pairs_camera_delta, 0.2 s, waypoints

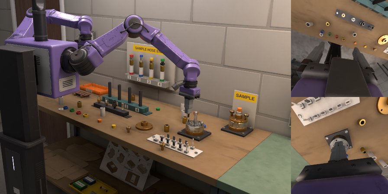R 210 67 1510, -3 96 29, -65 -24 72, 2. L -340 -207 1776, -2 95 30, 85 17 -50, 94. Base. Camera 646, 2 -95 -30

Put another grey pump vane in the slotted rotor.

R: position x=+18 y=+32 z=+20 rotation rx=-0.1 ry=+9.0 rz=+2.4 grip=-2 | L: position x=+0 y=+0 z=+0 | base forward=+0 left=+0 turn_left=+0.0
